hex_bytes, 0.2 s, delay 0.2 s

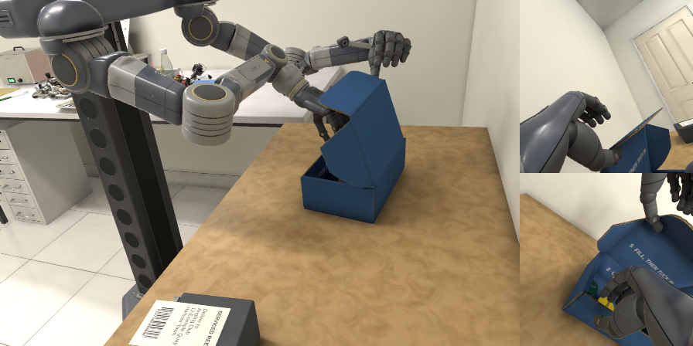R 137 396 895, 17 98 -11, 83 -20 -52, 26, tips 15 26 125, 21 67 126, 4 68 125, -12 67 122, -28 70 109. L 220 233 842, -31 49 -81, -6 84 53, 48, tips 15 -15 124, 21 -78 125, 4 -79 126, -12 -79 122, -27 -81 109. Base. Camera 1246, -6 46 88, 99 12 0

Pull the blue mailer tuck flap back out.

7F7800806800800800BA580080080080080080080080080080080080080080080080080080080080080084C800800800800800800800800800800800800800800800800800800
